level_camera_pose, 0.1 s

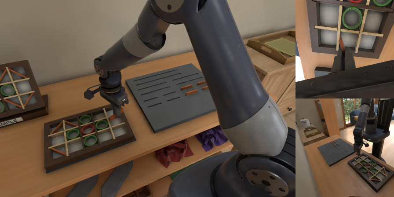R -125 519 474, 0 100 0, -74 0 67, 5. Base. Camera 605, 0 68 73, 100 0 0
R469630369500600500426500567005 B500500500

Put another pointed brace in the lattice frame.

R459630360500600500421500561000
